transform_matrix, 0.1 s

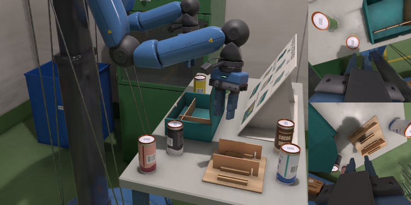R 498 -215 1010, -3 -19 -98, 91 -41 5, 30. L 290 184 1011, 3 -5 -100, -46 -89 3, 22. Base. Camera 626 -1092 1447, -33 85 -42, 94 35 -2
right matrix: 0.410 0.911 -0.034 0.498 0.893 -0.409 -0.187 -0.215 -0.185 0.047 -0.982 1.010; gripper: 0.030
left matrix: 0.890 -0.455 0.032 0.290 -0.454 -0.890 -0.050 0.184 0.051 0.030 -0.998 1.011; gripper: 0.022
base: 0.000 0.000 0.000

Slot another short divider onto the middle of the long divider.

right matrix: 0.544 0.836 -0.068 0.510 0.819 -0.547 -0.173 -0.212 -0.182 0.039 -0.983 1.003
left matrix: 0.890 -0.455 0.032 0.289 -0.454 -0.890 -0.050 0.184 0.051 0.031 -0.998 1.011
